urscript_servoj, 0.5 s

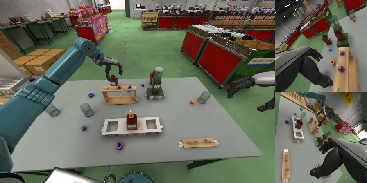R joints 73 74 -38 112 105 -82 -17, 438 -310 1093, 1 0 -100, 58 82 0, 68, tips 15 5 124, 23 88 126, 6 88 125. L joints 69 42 -39 87 66 -80 1, 604 261 1004, -2 -2 -100, -87 49 0, 76, tips 15 -1 124, 24 -92 125, 7 -92 125. Torso joints 283. Base. Head 12 45. Camera 157 17 1341, 70 15 -70, 21 -98 0
servoj([1.2662, 1.2895, -0.6690, 1.9555, 1.8289, -1.4288, -0.2992]) # right
rq_move(75) # right
set_thumb([0.015, 0.005, 0.124]) # right
set_index([0.023, 0.088, 0.126]) # right
set_middle([0.006, 0.088, 0.125]) # right
servoj([1.2047, 0.7393, -0.6874, 1.5209, 1.1514, -1.3917, 0.0134]) # left
rq_move(52) # left
set_thumb([0.015, -0.001, 0.124]) # left
set_index([0.024, -0.092, 0.125]) # left
set_middle([0.007, -0.092, 0.125]) # left
set_torso([0.283])
set_base([0.000, 0.000, 0.0000])
set_head([0.2102, 0.7784])

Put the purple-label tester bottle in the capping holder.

servoj([1.2852, 0.6354, -0.7327, 1.2287, 0.9010, -1.3162, 0.1972]) # left
set_base([0.000, 0.000, -0.0001])
